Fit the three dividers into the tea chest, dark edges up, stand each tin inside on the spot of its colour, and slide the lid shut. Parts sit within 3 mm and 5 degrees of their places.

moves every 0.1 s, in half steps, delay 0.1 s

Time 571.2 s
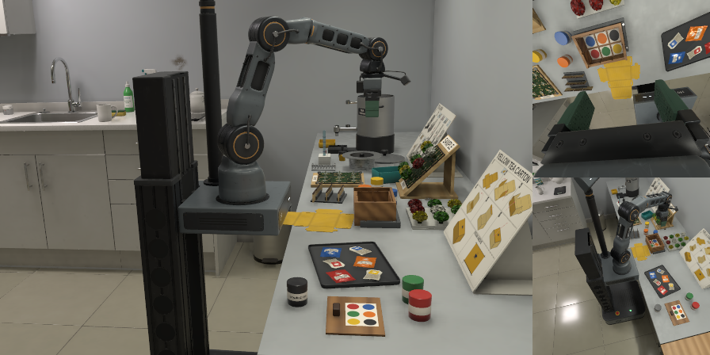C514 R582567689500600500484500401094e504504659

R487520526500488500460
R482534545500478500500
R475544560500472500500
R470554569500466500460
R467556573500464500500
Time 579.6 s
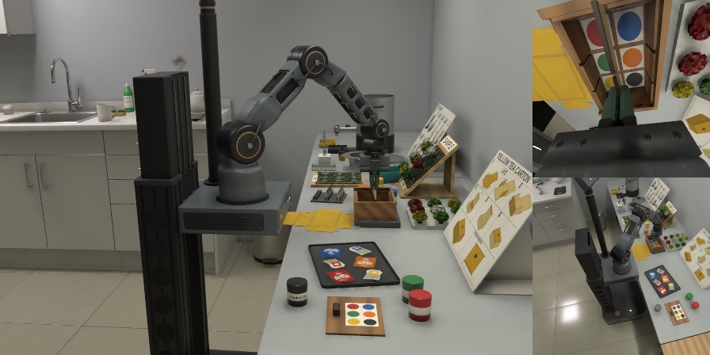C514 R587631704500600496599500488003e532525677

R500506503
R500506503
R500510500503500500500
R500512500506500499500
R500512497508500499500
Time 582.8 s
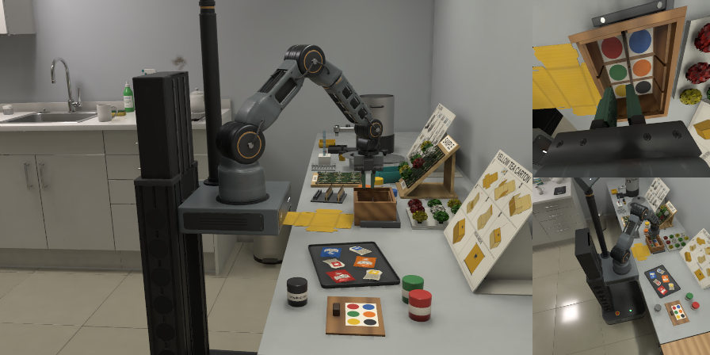C514 R583631713500600500599500485019e530524679

R450496593502506501500
R450500593502506501500
R450500593500506500500
R450500593500506500500
R450502593502506501500
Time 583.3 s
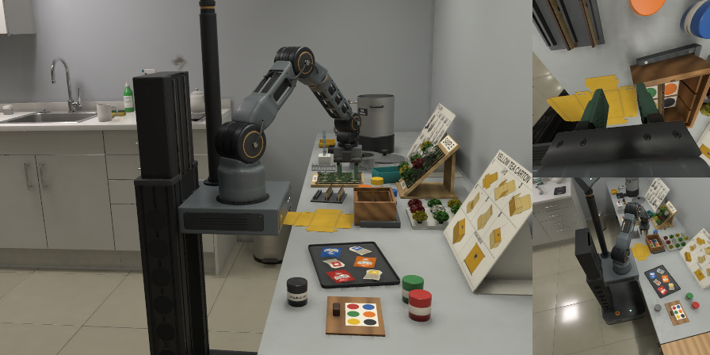C514 R568630738500600500598500479045e523525691

R453504590502506501500
R455510584500506500500
R460518575500506500500
R472526554
R485528529503504500500
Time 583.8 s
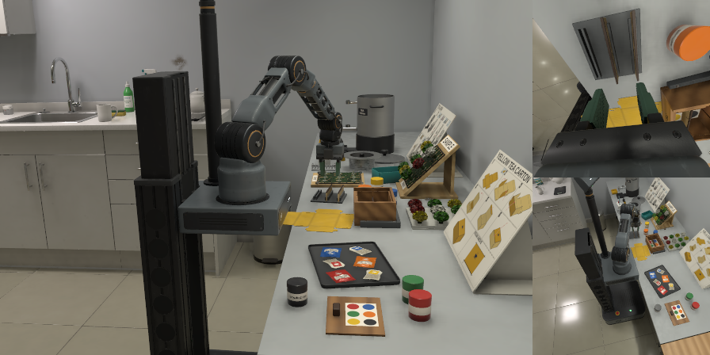C514 R556633760500600499596500474045e518532703

R494518511
hold
hold
hold
hold
R500520500499500502477
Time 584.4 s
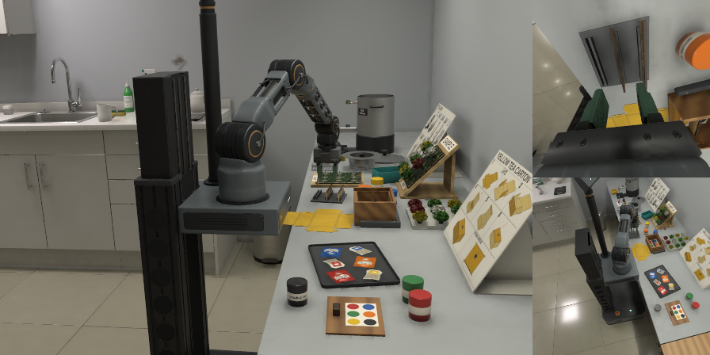C514 R555636763500600500596500472045e517535705

R501542498
R501552498
R500552497
R498548499
R500540500
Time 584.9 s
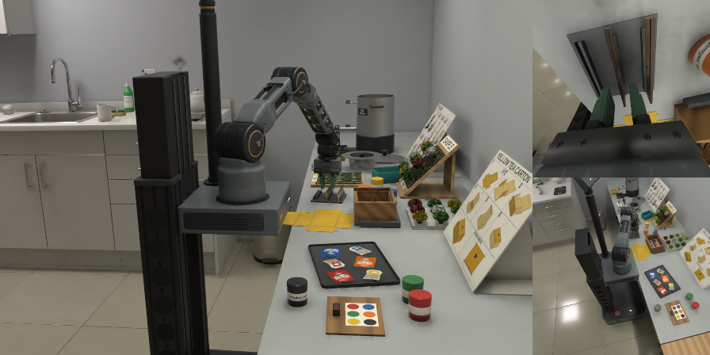C514 R555647762499600500596501472022e519541708

R500522500
hold
R500500500
R500500500500498500478
R500500500
hold
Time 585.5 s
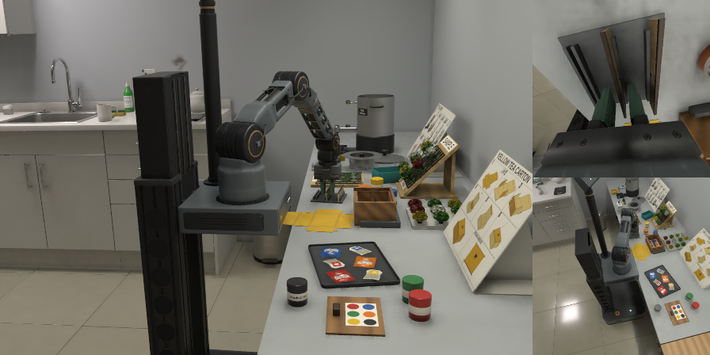C514 R555651763500600500596500473022e520545710

hold
hold
hold
hold
hold
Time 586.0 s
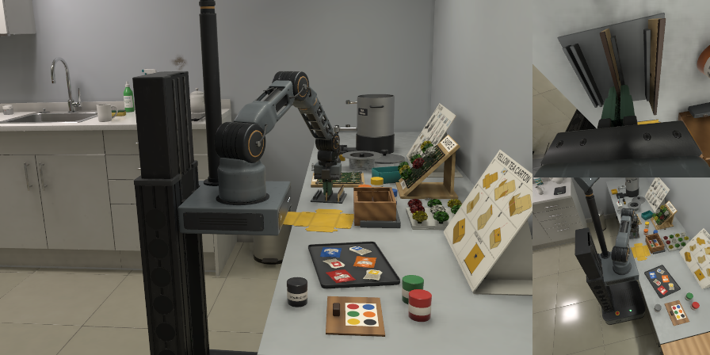C514 R555651763500600500596500473004e520545710

hold
hold
R500476500
R500452500
R500440500
R500446500
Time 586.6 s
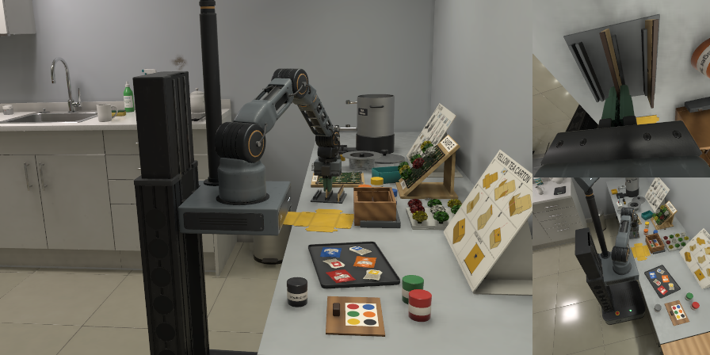C514 R555646763500600500596500473003e519542709

R500466500
hold
hold
hold
R500486497500508500500
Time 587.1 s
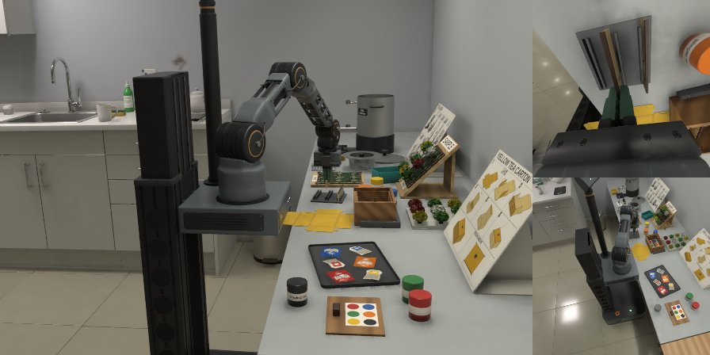C514 R555639763499600500596500473003e518537707

R500470497500516500500
R502454494501524498500
R506448489500530500500
R512446479500536500500
R517450473500538500500
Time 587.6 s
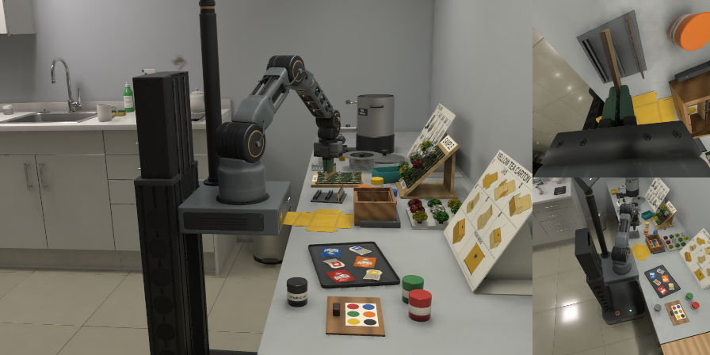C514 R556629761500600500589500454003e517532703

R520458465500538500500
R524466458499540502500
R530476447499538502500
R533486440500538500500
R536494434500540500500
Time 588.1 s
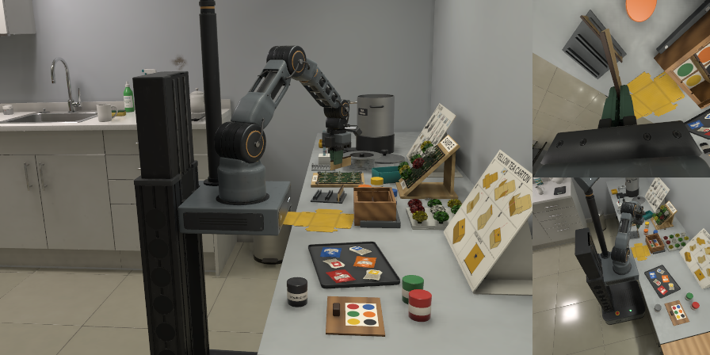C514 R563619749499600500566501425003e517524695

R539496429498540499500
R542500429498538499500
R539500429500538500500
R537504432500538500500
R535506438500538500500
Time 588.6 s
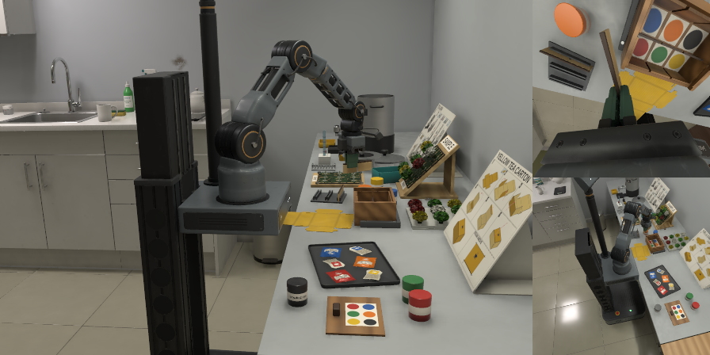C514 R574619730499600500534501406003e521520686

R531512445500538500500
R528518453500538500500
R523530459498538499500
R520540465498534499500
R513540477500526500500
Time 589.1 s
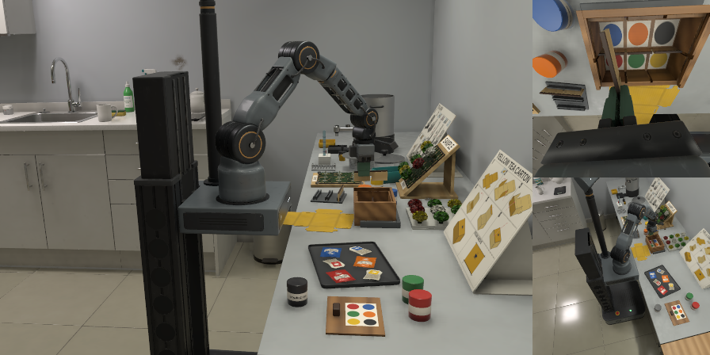C514 R581625717500600500499500400003e526521681

R505532491500518500500
R500518497
R500506500500502500500
hold
hold
R499504502
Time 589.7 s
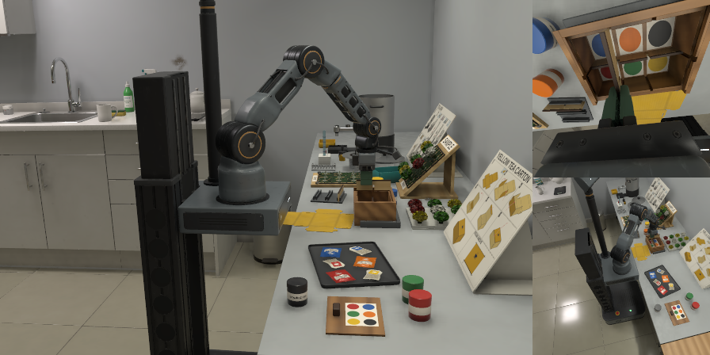C514 R583630715500600500488500401003e529524681

R499510502
R500514500
R500516500
R503514500
R504512501
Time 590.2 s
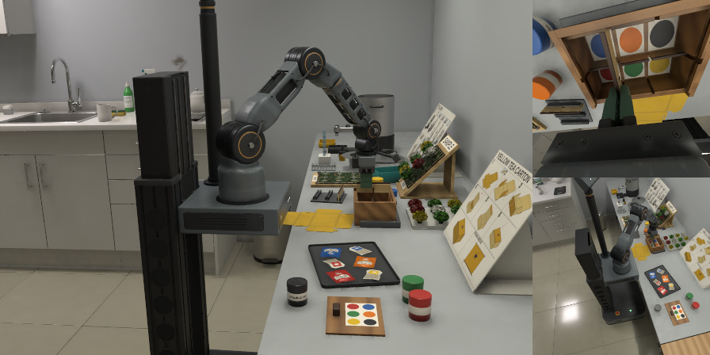C514 R583633715500600500488500401003e530526682

R503512500
R501516498
R501530498
R500542500
R500546500
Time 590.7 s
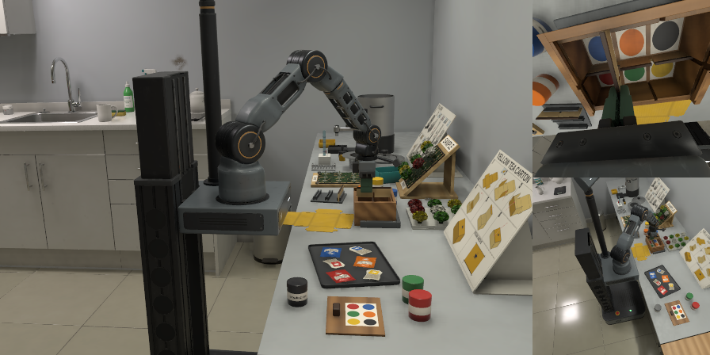C514 R583638715500600500488500401003e532528683

R500544500
R498540499
R498532499
R500518500
hold
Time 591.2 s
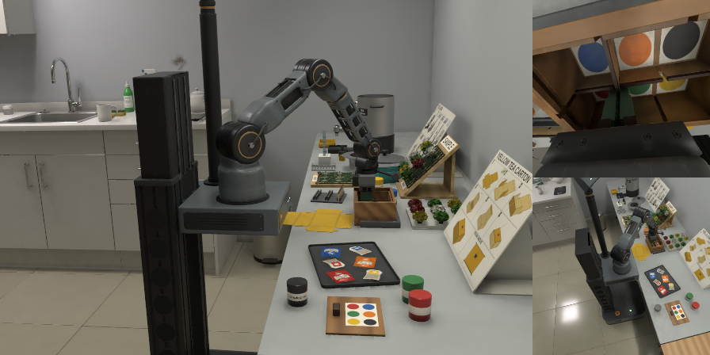C514 R583649715500600500488500401003e536535685

hold
R500502500500500500514
hold
hold
hold
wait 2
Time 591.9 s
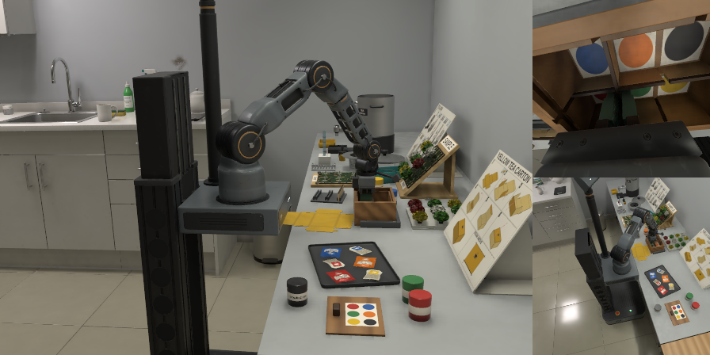C514 R583650715499600500488500401012e537536686

R500498500
hold
hold
R500482500
R500462500
R500436500
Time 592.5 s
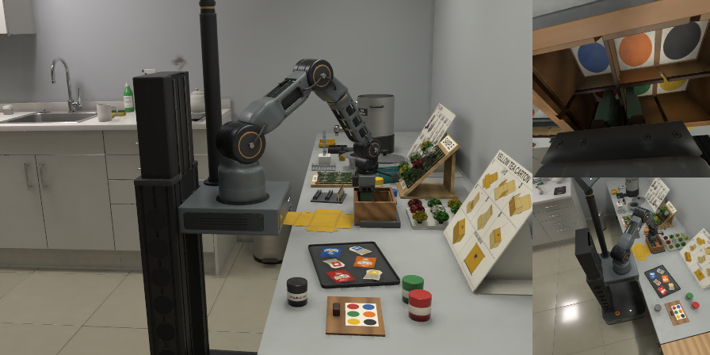C514 R583647715500600500488500401017e536535685

R499424502500498500528
R493432515500486500500
R488452531500470500500
R488472537500464500500
R488486534500464500500
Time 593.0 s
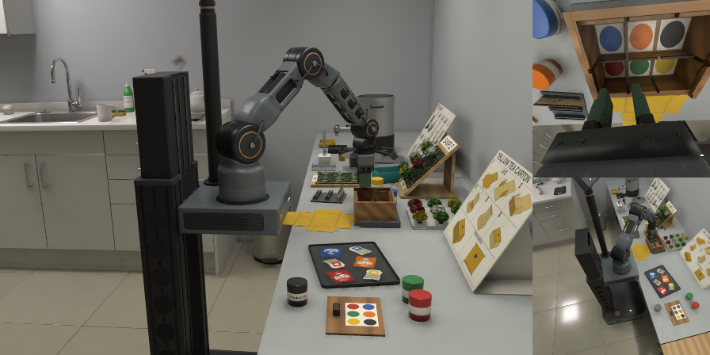C514 R581632720500600500503501400036e529526683

R488494531500464500500
R487496536500462500500
R487496538500464500500
R485498541500464500500
R482500545500464500500
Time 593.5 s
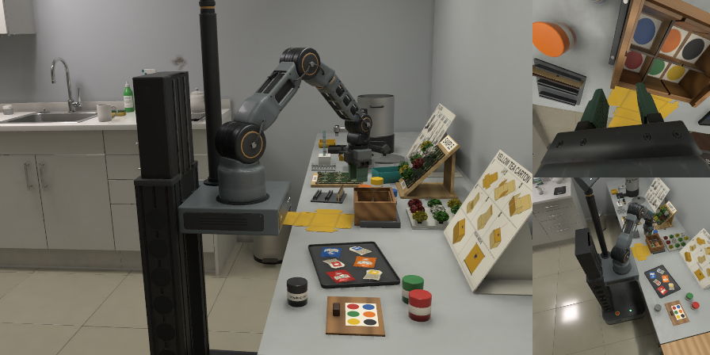C514 R577630729500600500536500407045e527526687

R481500549500464500500
R481500549500464500500
R484500549500464500500
R482500547500464500500
R484502546500464500500
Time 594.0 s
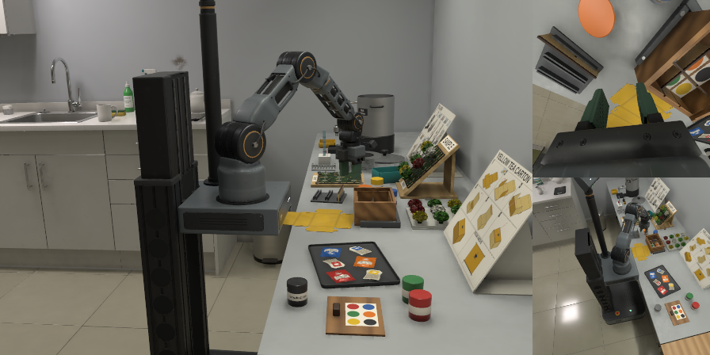C514 R572630742500600500566500425045e525529693

R485502541500464500500
R485504537500464500500
R488504534500464500500
R489506532502464501500
R488514534502466501500
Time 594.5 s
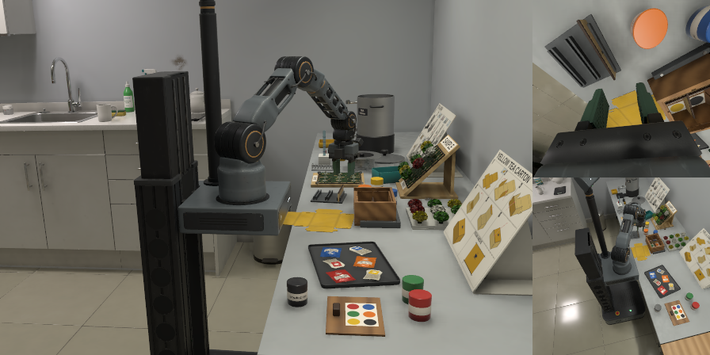C514 R568631753500600500587500451045e523533699

R485520537500470500500
R489522527500478500500
R496520512500484500500
hold
R500502500501498498500
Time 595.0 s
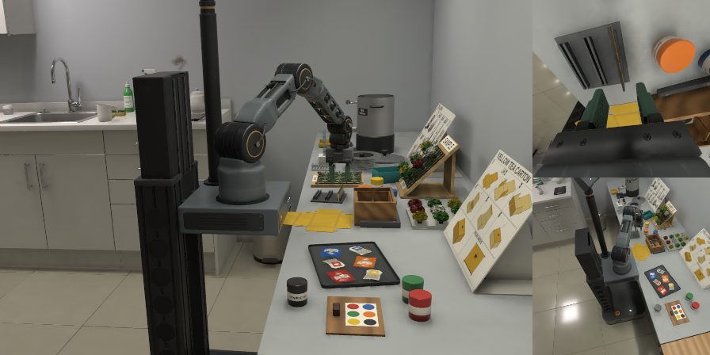C514 R566636759500600499596500472045e523538704

hold
hold
R500520500500498500477
R500542500
R500552500
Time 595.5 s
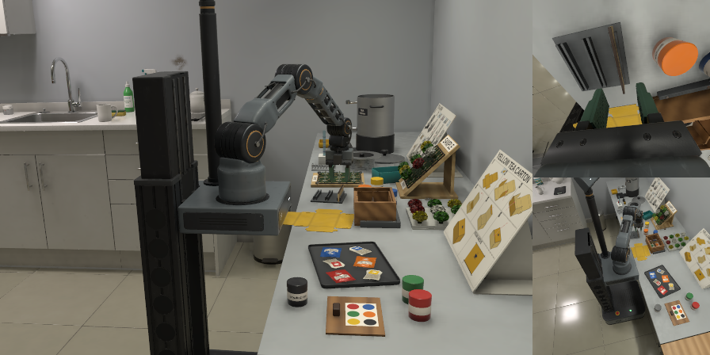C514 R566639759500600500596500473045e523539704

R499550502
R499548502500500500500
R498540499
R500522497
R501506498
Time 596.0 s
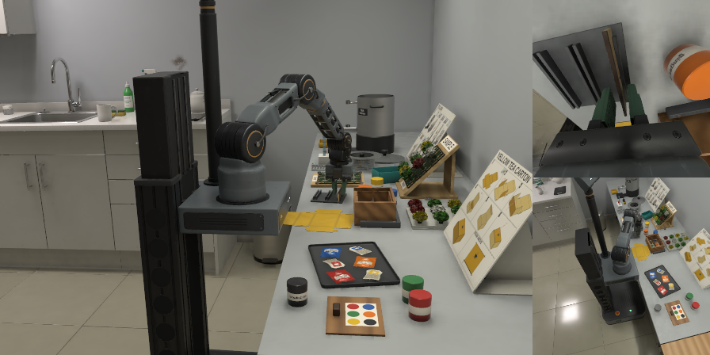C514 R565651759500600500596500473022e525547708

hold
R500500500500500500478
hold
hold
hold
hold
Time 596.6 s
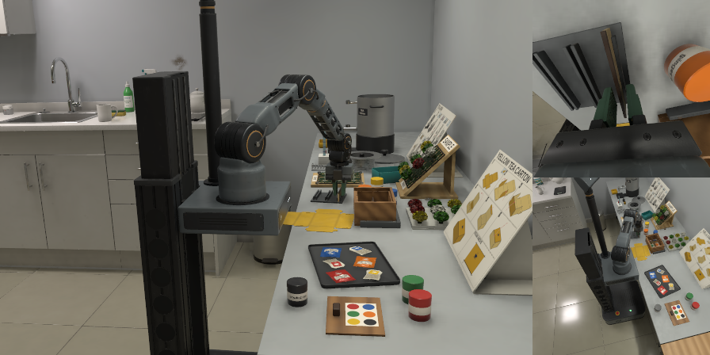C514 R565651759500600500596500473014e525548708

hold
hold
hold
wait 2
R500476500
R500452500
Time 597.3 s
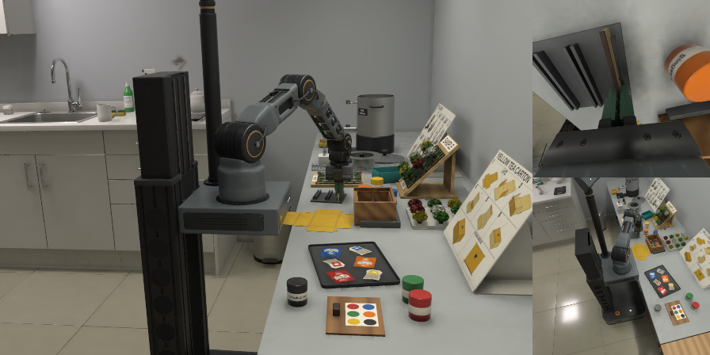C514 R565651759500600500596500473003e525548708

R500440500
R500446500
R500466500
hold
hold
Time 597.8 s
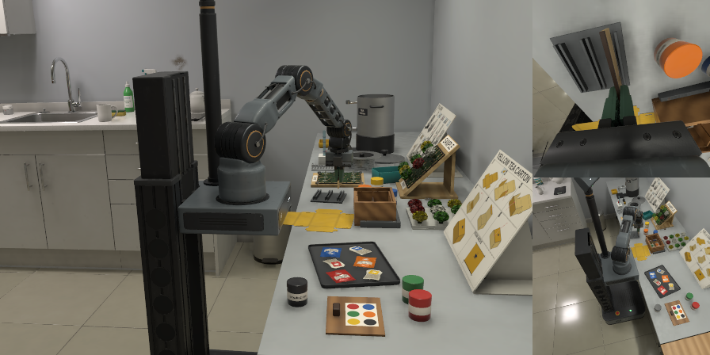C514 R565639759500600500596500473003e523540705

hold
R500484500500506500500
R501468498500514500500
R502454491500524500500
R503446484500532500500
R507444475500536500500
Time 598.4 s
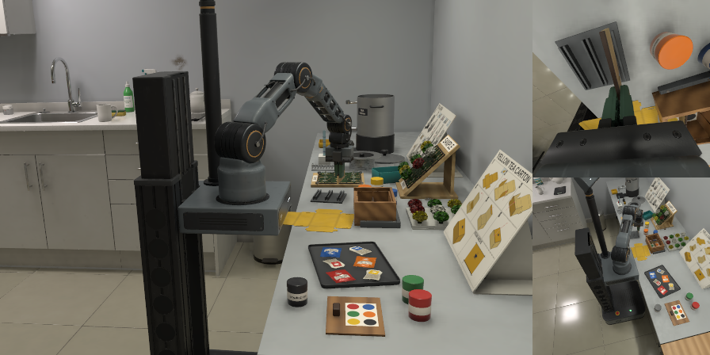C514 R566633759500600500593500463003e522537703

R509448466500538500500
R511460455499540502500
R513468446500540500500
R517480434500538500500
R519488425500538500500
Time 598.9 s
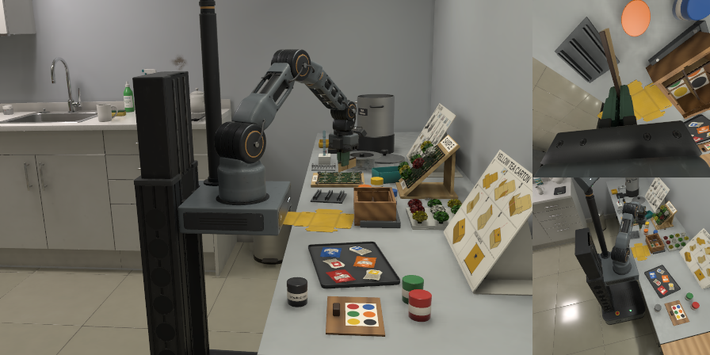C514 R568621748500600500574500433003e520526694

R520496418499540502500
R521498417500540500500
R519500415500538500500
R519500415500538500500
R521502420499538502500
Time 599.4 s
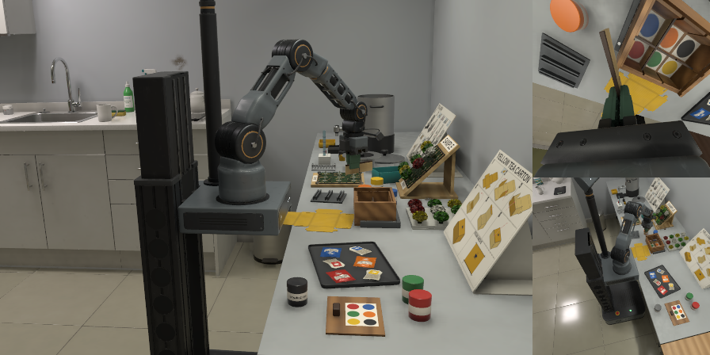C514 R574619727500600501545501411003e521519683

R519506425497540500500
R516512433498540499500
R512516443500538500500
R512530450500536500500
R511542458500534500500
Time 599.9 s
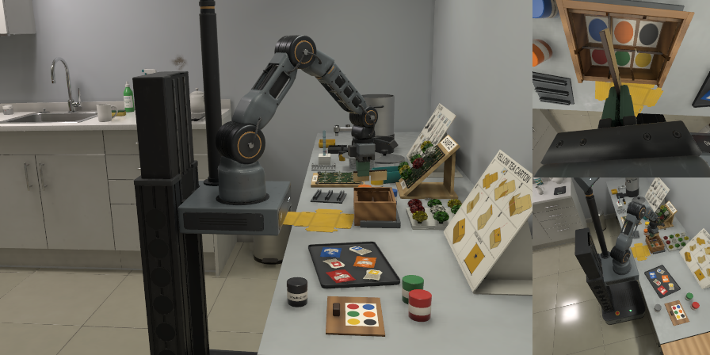C514 R579621708499600500509500400003e523517675

R507542472500528500500
R503532490498518499500
R501518498498508499500
hold
hold
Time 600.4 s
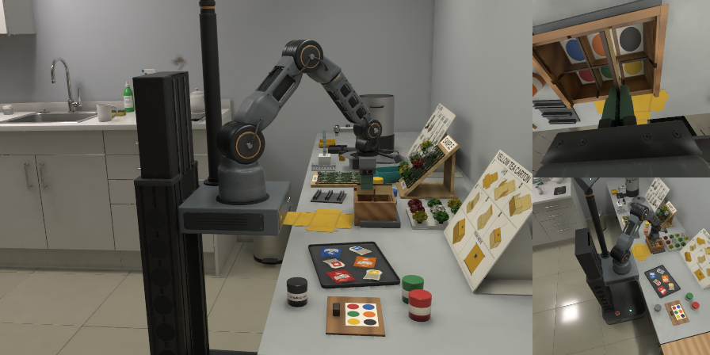C514 R581631702500600500488500401003e528520675

hold
R500504500
R500510500
R500514500
R500514500
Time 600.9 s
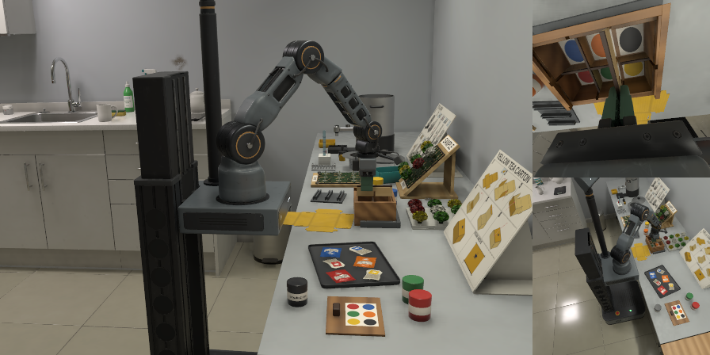C514 R581632701500600500488500401003e529521675

R501514498
R503512500
R503512500
R503516500
R500530500
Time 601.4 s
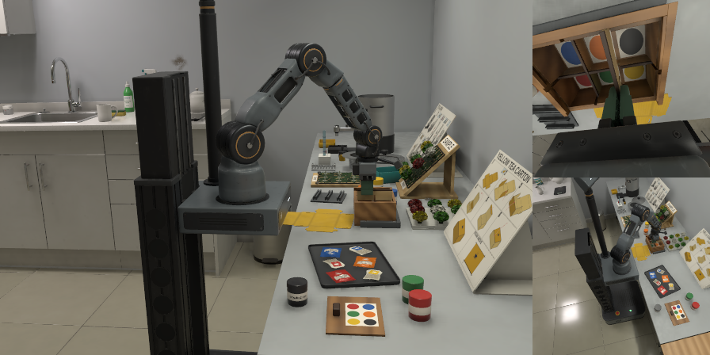C514 R581636701499600500488500401003e530523676

R500542500
R500546500502502501500
R500546500
R500540500
R500532500
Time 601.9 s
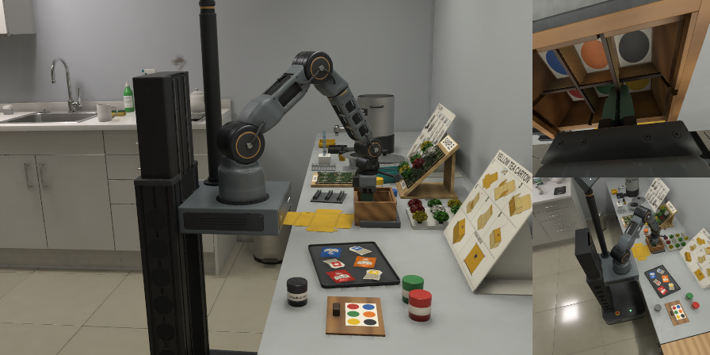C514 R581647701499600500487500401003e535529678

R500518500
hold
hold
R500502500500500500514
hold
hold
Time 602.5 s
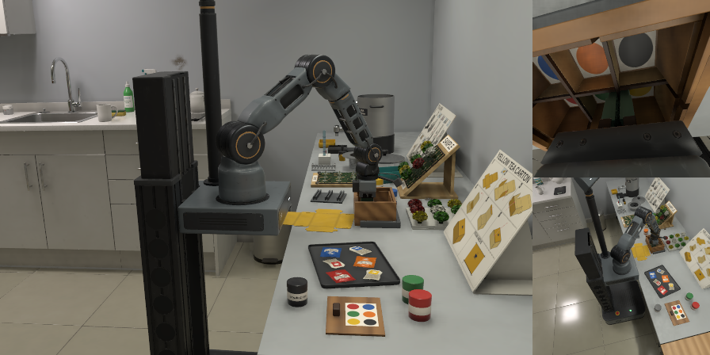C514 R581650701499600501487500401003e537531679

hold
hold
hold
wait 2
R498482499
R498462499
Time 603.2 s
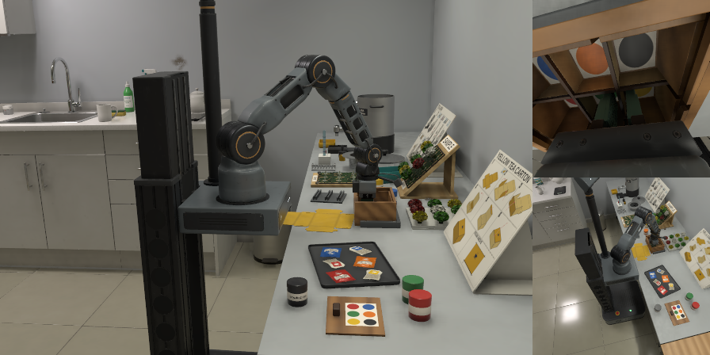C514 R581650701499600501487500401017e537531679

R500438500
R502422507500500500540
R505426538500500500540
R509444572500500500540
R515470597499500502540
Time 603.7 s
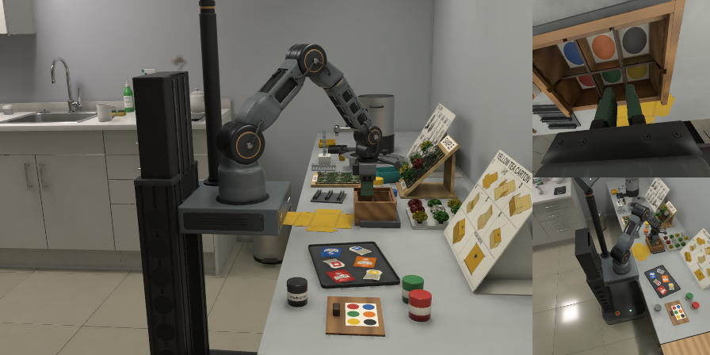C514 R581634705500600501487501401022e530523677

R517488603500500500540
R517498606500500500532
R516500611
R516502611
R516504608
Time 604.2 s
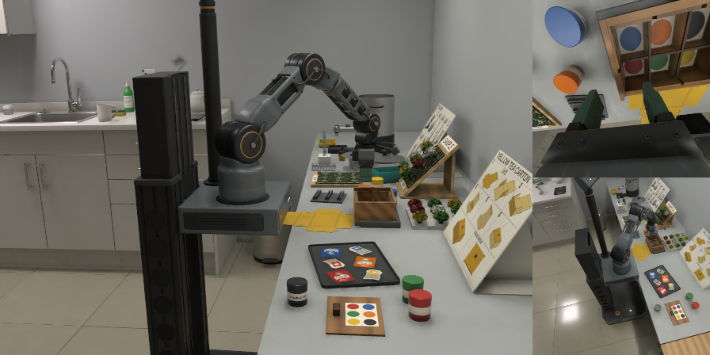C514 R585630733499600500487500401067e531532690

R515510602501500498500
R514518591
R510526564
R505528535
R503518513
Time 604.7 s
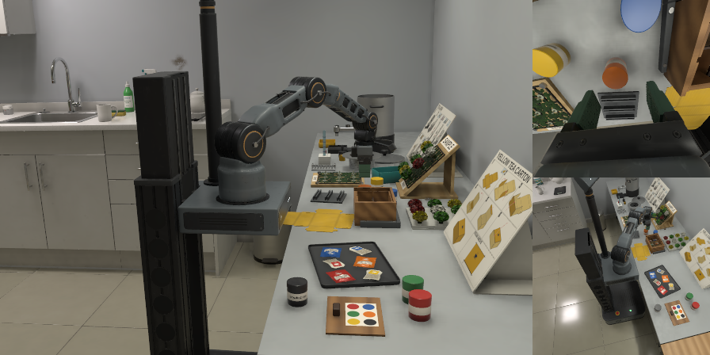C514 R588633758499600500487500401072e533551702

R502508504
hold
R501500498
hold
hold
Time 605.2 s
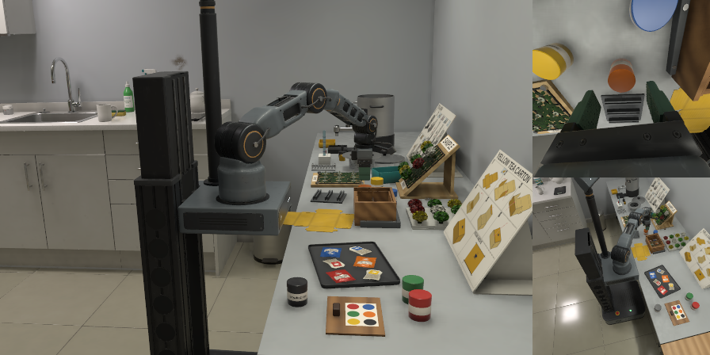C514 R589636760500600500487500401072e534554704

R501516498500500500494
R503534500
R503548500
R501548498
R500534497
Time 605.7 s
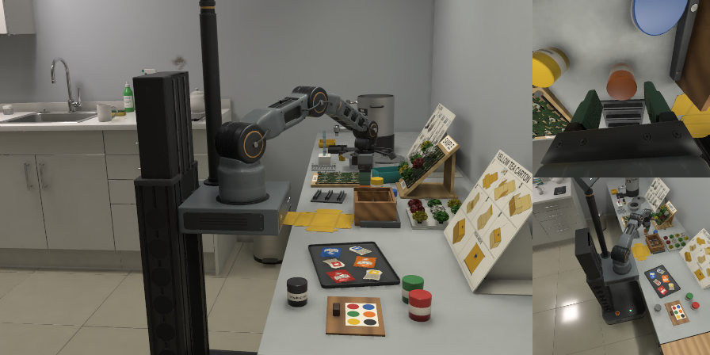C514 R589642759500600500487500401066e535558704

R500514500
R500502500
hold
R500500500500498500470
R500500500
hold
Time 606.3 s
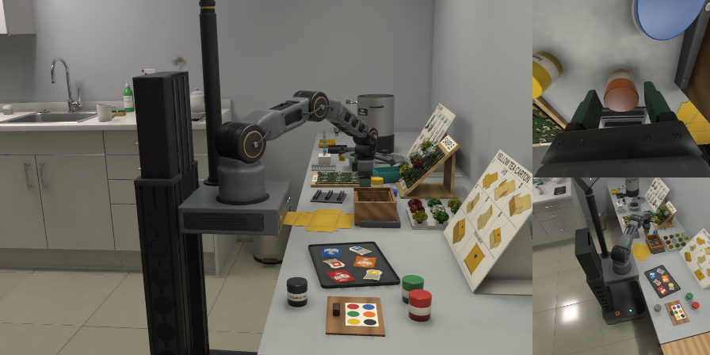C514 R589647759500600500487500401066e535561705

hold
hold
hold
hold
hold
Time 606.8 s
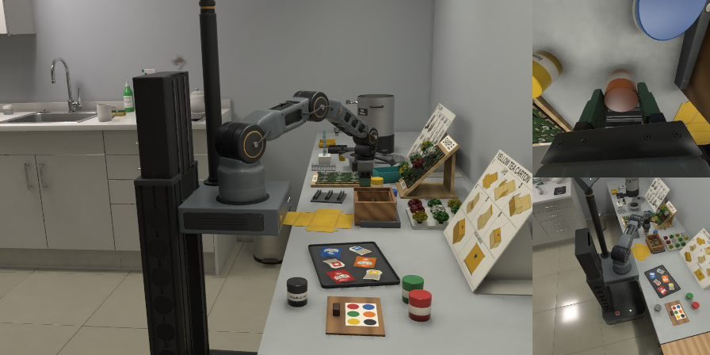C514 R589647759500600500488500401048e535561705

hold
hold
R500482500
R500460500
R500432500
R499416494
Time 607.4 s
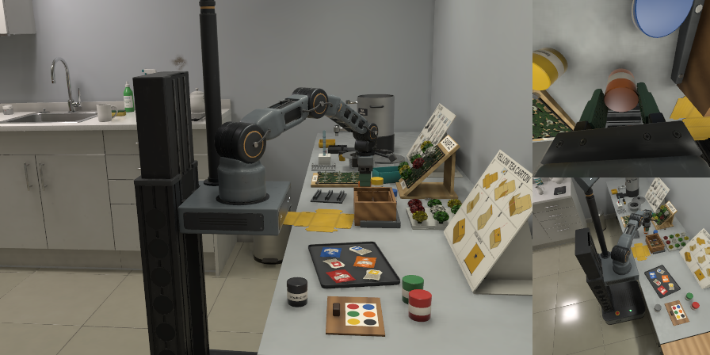C514 R589641759500600500488500401047e535558704

R502408478
R504412457
R507436428
R510462405
R510484395
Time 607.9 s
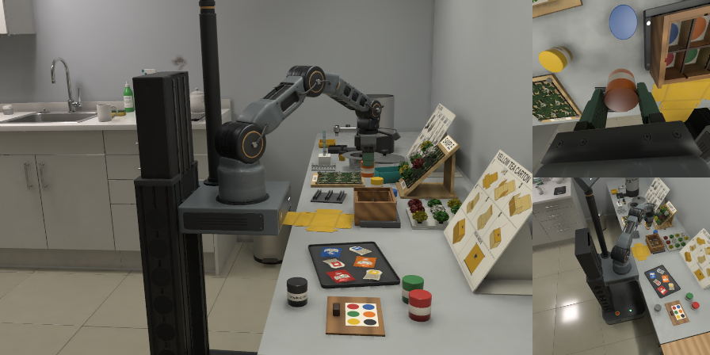C514 R590620748500600501488501401047e532540697

R510494392
R511500391
R511502394
R511508401
R509514412499500502500
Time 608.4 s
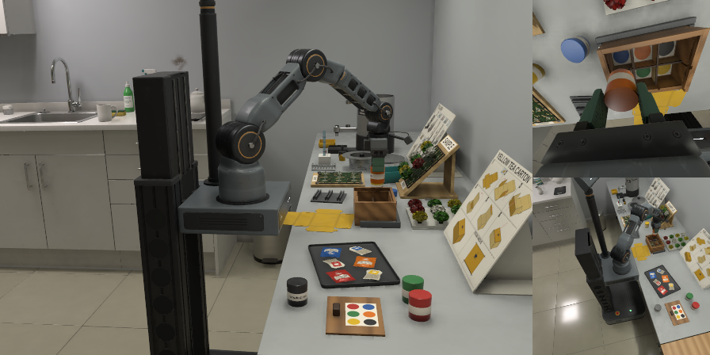C514 R594619719500600501488501401047e531527682

R506520438
R505524463500500500500
R501518483
hold
hold
